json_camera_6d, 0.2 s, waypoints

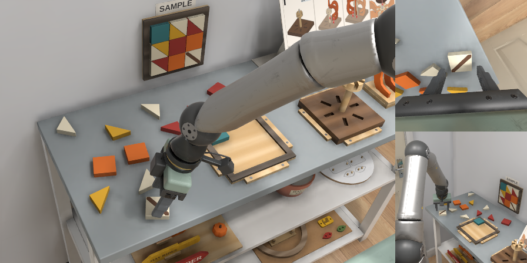R -80 135 961, -39 66 64, 4 71 -71, 62. Camera 823, 8 -71 -70
{"arm": {"position": [-0.080, 0.135, 0.961], "rotation": [0.920, 0.246, 0.304, 0.045, 0.707, -0.706], "gripper": 0.062}}

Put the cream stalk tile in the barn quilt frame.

{"arm": {"position": [-0.080, 0.138, 0.965], "rotation": [0.920, 0.245, 0.305, 0.045, 0.707, -0.706], "gripper": 0.062}}
